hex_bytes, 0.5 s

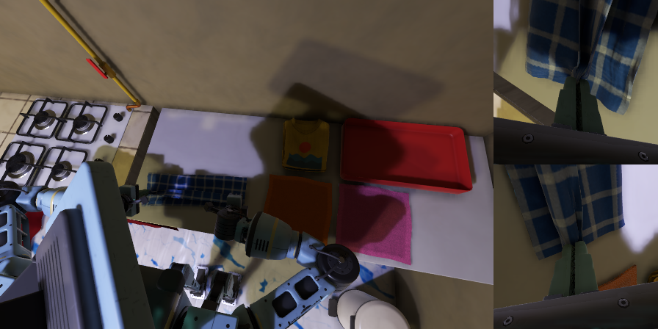R -121 854 174, 5 86 50, 10 -50 86, 2. L -513 860 220, 6 87 49, -10 49 -86, 3. Base. Camera 898, -10 93 35, 99 11 0

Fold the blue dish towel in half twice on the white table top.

7F390A7F37117FE7F9F897FF73A7CD8EE80A7FAF7F800800800
